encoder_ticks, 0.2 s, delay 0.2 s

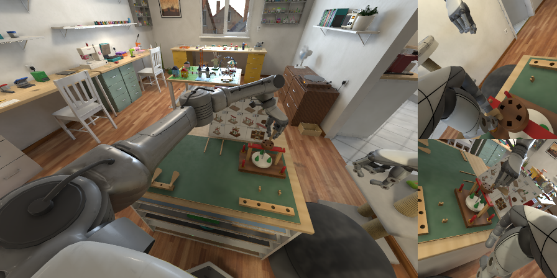R joints 76 85 -76 115 107 -44 -17, 603 -303 240, 0 0 -100, 52 85 0, 6, tips 17 35 123, 18 67 124, 7 47 80, -11 44 71. L joints 82 25 -61 51 114 -78 -64, 743 8 204, -2 -3 -100, 22 98 -3, 0, tips 17 -39 134, 17 -61 136, 7 -48 68, -11 -47 60. Torso joints 721. Base. Camera 131 37 647, 66 35 -66, 47 -88 0
2907,3010,1184,3360,3270,1543,1851,6,17,35,123,18,67,124,7,47,80,-11,44,71,2985,2332,1357,2629,3343,1159,1319,0,17,-39,134,17,-61,136,7,-48,68,-11,-47,60,721,0,0,2048

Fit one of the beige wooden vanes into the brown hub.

2907,3010,1184,3360,3270,1543,1851,6,17,35,123,18,66,124,7,47,80,-11,44,71,2982,2330,1358,2629,3341,1161,1317,0,22,-55,129,20,-46,131,7,-48,69,-11,-47,60,721,0,0,2048
